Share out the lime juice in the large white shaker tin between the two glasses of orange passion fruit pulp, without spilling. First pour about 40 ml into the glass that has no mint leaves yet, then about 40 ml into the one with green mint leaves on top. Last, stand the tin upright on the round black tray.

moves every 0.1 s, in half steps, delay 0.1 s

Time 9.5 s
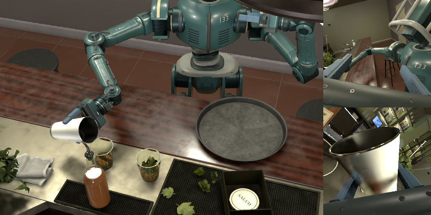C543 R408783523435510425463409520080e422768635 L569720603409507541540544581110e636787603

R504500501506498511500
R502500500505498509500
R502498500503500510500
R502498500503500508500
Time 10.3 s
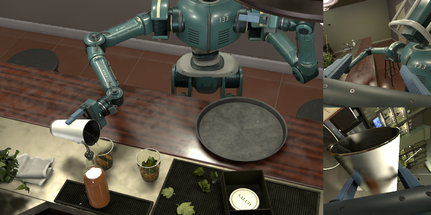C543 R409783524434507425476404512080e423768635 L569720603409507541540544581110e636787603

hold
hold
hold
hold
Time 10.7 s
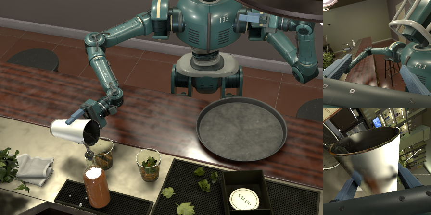C543 R409783524434507425477403512080e423768635 L569720603409507541540544581110e636787603

hold
hold
hold
hold
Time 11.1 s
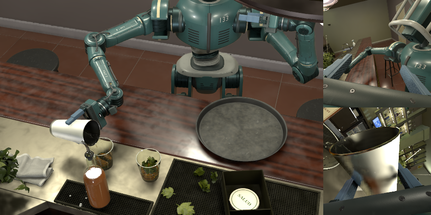C543 R409783524434507425477403512080e423768635 L569720603409507541540544581110e636787603

hold
hold
hold
hold
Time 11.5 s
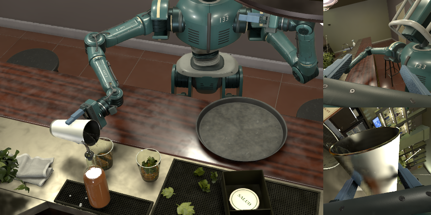C543 R409783524434507425477403512080e423768635 L569720603409507541540544581110e636787603

hold
hold
R500496500500500502500
R502496500503500504500
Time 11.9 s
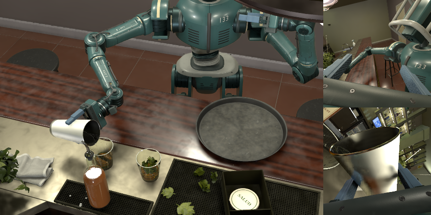C543 R409783524434507425477403512080e423768635 L569720603409507541540544581110e636787603

R502496500503500504500
R502496500501500504500
R500496502501500504500
R500496502501500504500
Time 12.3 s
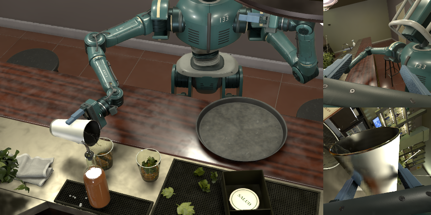C543 R409783523434506426479403511080e423768634 L569720603409507541540544581110e636787603

hold
R502496500500500502500
hold
hold
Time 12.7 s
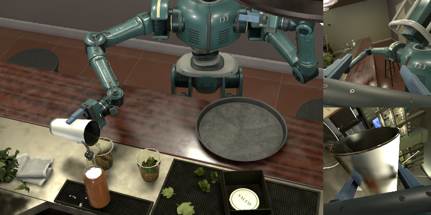C543 R409782524434506426481402510080e423768634 L569720603409507541540544581110e636787603

hold
hold
hold
hold
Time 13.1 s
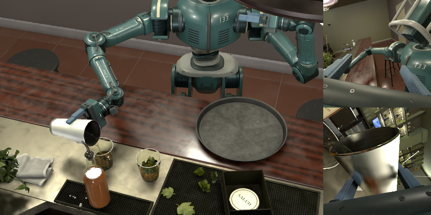C543 R409782523433506426481402510080e423767634 L569720603409507541540544581110e636787603

hold
hold
hold
hold
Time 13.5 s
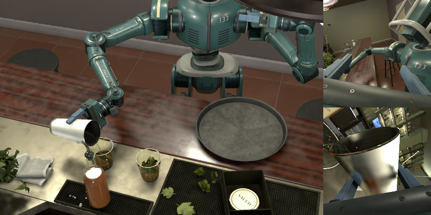C543 R409782523433505426481402510080e423767634 L569720603409507541540544581110e636787603

hold
hold
hold
R500498500500500502500
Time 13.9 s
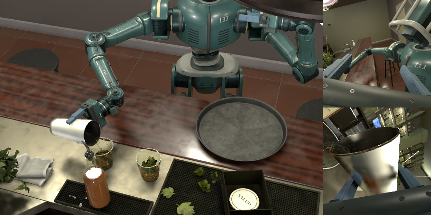C543 R409782523433506426481402510080e423767634 L569720603409507541540544581110e636787603

hold
hold
R500496500500500502500
hold
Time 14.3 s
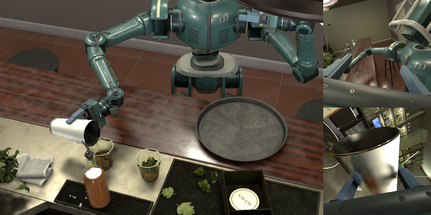C543 R409782523433505426481402510080e423767634 L569720603409507541540544581110e636787603

hold
hold
hold
hold
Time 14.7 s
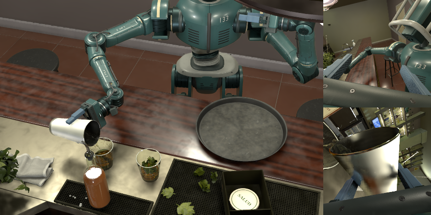C543 R409782523433505426482402509080e423767634 L569720603409507541540544581110e636787603

hold
hold
hold
hold
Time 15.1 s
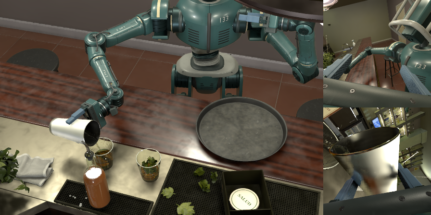C543 R409782523433505426482402510080e423767634 L569720603409507541540544581110e636787603

hold
hold
hold
hold
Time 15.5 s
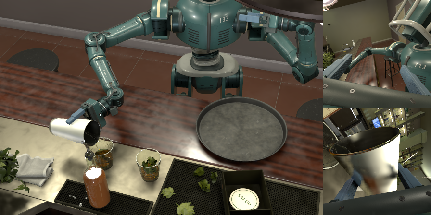C543 R409782523433505426482402510080e423767634 L569720603409507541540544581110e636787603

hold
R502496502499500496500
R502494502497500492500
R508486497492498487500
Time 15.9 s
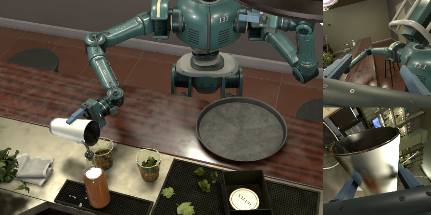C543 R409782523433506426481402510080e423767634 L569720603409507541540544581110e636787603

R515478492491494481500
R534468483491488479500
R551464474491484481500
R564466466494482487500
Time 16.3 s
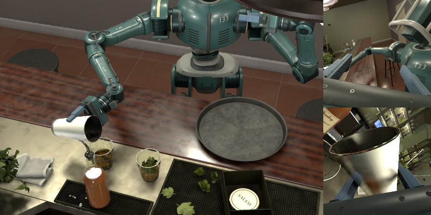C543 R413778521438510422468406514080e423766634 L569720603409507541540544581110e636787603

R567470464497484490500
R569476464497486494500
R572482465497486496500
R571486463498488498500
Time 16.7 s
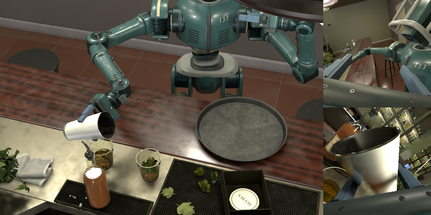C543 R427772514449512415458410513080e427764629 L569720603409507541540544581110e636787603

R569490464500490498500
R570498465e539490464
R564504468500496500500
R549504477
